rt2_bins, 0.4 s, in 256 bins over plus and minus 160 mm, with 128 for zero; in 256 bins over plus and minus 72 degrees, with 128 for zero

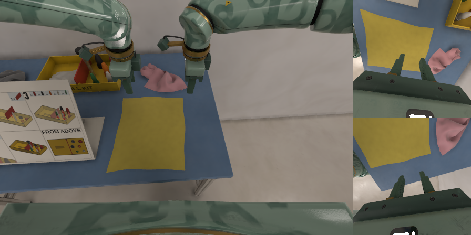R 487 -44 210, 7 4 -100, 100 0 7, 40. L 485 151 211, 8 7 -99, 100 -1 8, 40. Base. Head 0 57. Camera 110 0 592, 54 0 -84, 0 -100 0

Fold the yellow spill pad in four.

0 113 147 83 130 132 130 162 111 144 83 134 131 130 162 128 128 128 128 128
